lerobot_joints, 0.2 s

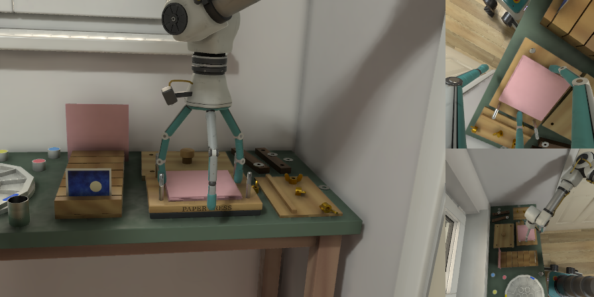R joints 58 69 -101 120 58 -63 48, 385 -334 45, -3 0 -100, 98 21 -3, 152, tips 0 -85 199, 71 41 201, -70 40 201. Torso joints 483. Base. Camera -451 -380 380, 95 2 -30, 4 -100 5
{"j1.pos": 58.1, "j2.pos": 69.0, "j3.pos": -100.8, "j4.pos": 120.1, "j5.pos": 57.7, "j6.pos": -63.5, "j7.pos": 47.7, "grip.pos": 87, "thumb_x.pos": 0.0, "thumb_y.pos": -85.3, "thumb_z.pos": 199.2, "index_x.pos": 70.8, "index_y.pos": 40.7, "index_z.pos": 200.8, "middle_x.pos": -70.3, "middle_y.pos": 40.1, "middle_z.pos": 200.7, "t1.pos": 483.1, "forward.pos": 0.0, "left.pos": 0.0, "turn_left.pos": 0.0}

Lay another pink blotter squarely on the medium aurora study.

{"j1.pos": 58.4, "j2.pos": 69.2, "j3.pos": -100.5, "j4.pos": 120.4, "j5.pos": 58.2, "j6.pos": -63.9, "j7.pos": 47.5, "grip.pos": 90, "thumb_x.pos": 0.0, "thumb_y.pos": -85.2, "thumb_z.pos": 199.2, "index_x.pos": 74.0, "index_y.pos": 42.6, "index_z.pos": 199.9, "middle_x.pos": -73.7, "middle_y.pos": 41.3, "middle_z.pos": 199.8, "t1.pos": 483.2, "forward.pos": 0.0, "left.pos": 0.1, "turn_left.pos": 0.0}
